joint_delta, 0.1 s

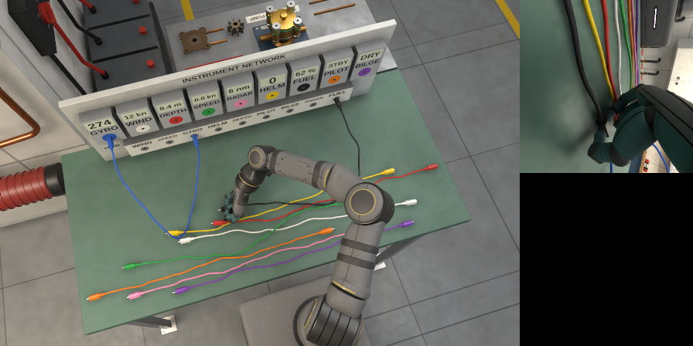R joints 43 71 63 95 -17 63 -163, 439 153 3, 26 60 -76, -96 27 -11, 8, tips 14 23 90, 15 51 91, 6 36 62. Torso joints 580. Base. Camera 71 149 1181, 35 -10 -93, -29 -96 -1

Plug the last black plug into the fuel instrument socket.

R499502497499498498499495t500504500i501496500m500501500
